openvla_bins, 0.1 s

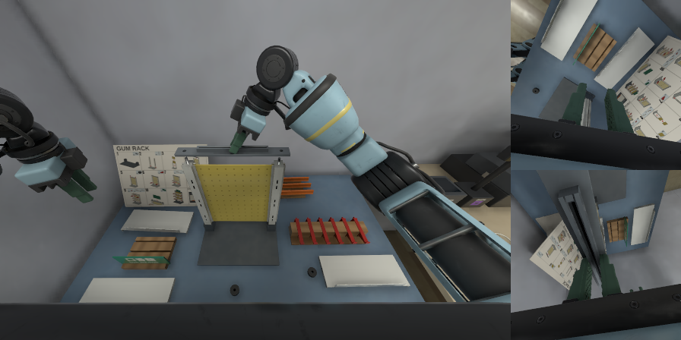R -55 -64 454, -48 63 61, 1 70 -72, 14. L -411 54 416, 1 71 70, -39 -65 66, 28. Base. Head 0 43. Camera 709, 0 -73 -69

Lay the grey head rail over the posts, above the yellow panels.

127 128 128 128 128 128 0 128 128 128 128 128 128 64 128 128 128 128 128
